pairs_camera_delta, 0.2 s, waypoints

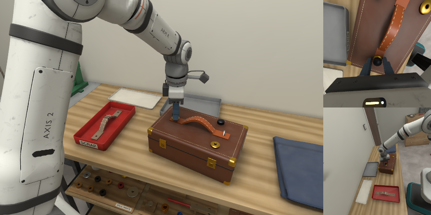R 50 22 718, 2 84 55, -7 55 -83, 32. Camera 1355, -1 -83 -56

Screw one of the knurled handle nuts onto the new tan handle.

position x=+0 y=+0 z=+0 rotation rx=-0.4 ry=-24.5 rz=-16.4
